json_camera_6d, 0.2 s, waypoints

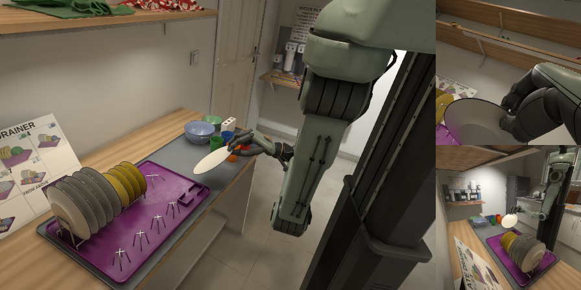R 57 19 1051, -93 32 19, -37 -86 -35, 0, tips 19 48 147, 30 65 149, 7 64 150, -13 50 68. Base. Camera 726, 9 -85 -52
{"arm": {"position": [0.057, 0.019, 1.051], "rotation": [-0.055, 0.394, -0.917, -0.370, -0.861, -0.348], "gripper": 0.000, "thumb": [0.019, 0.048, 0.147], "index": [0.030, 0.065, 0.149], "middle": [0.007, 0.064, 0.150], "ring": [-0.013, 0.050, 0.068]}, "base": [0.000, 0.000, 0.000]}

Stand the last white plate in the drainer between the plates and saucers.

{"arm": {"position": [-0.017, -0.028, 0.999], "rotation": [0.042, 0.130, -0.991, -0.706, -0.698, -0.121], "gripper": 0.000, "thumb": [0.022, 0.070, 0.138], "index": [0.028, 0.051, 0.144], "middle": [0.007, 0.049, 0.142], "ring": [-0.014, 0.052, 0.068]}, "base": [0.001, 0.000, 0.000]}
